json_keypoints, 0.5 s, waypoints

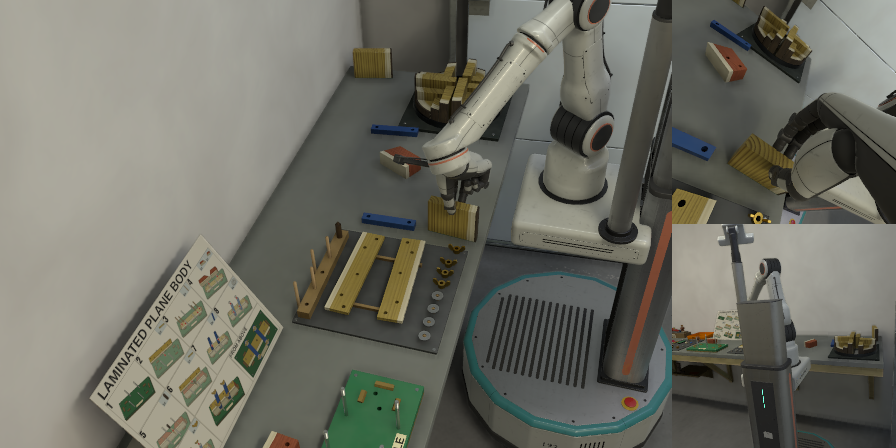R 323 208 963, 0 -1 -100, -8 -100 1, 21, tips 22 47 175, 33 89 177, 9 88 178, -14 57 90, -30 56 81. Base. Camera 46 1541 2164, 30 -67 -68, -94 -33 -9
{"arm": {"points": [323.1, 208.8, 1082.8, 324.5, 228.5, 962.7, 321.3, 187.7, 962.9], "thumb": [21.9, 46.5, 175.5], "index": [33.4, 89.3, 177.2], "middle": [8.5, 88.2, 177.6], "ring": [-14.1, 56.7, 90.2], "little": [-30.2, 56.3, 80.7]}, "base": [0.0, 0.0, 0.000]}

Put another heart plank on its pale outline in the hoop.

{"arm": {"points": [326.1, 199.4, 1142.8, 327.3, 211.6, 1022.7, 325.1, 185.8, 1022.9], "thumb": [23.4, 63.2, 170.0], "index": [32.4, 80.7, 175.3], "middle": [8.3, 78.9, 173.8], "ring": [-14.0, 57.8, 83.7], "little": [-29.9, 57.9, 75.6]}, "base": [0.0, -0.2, 0.000]}
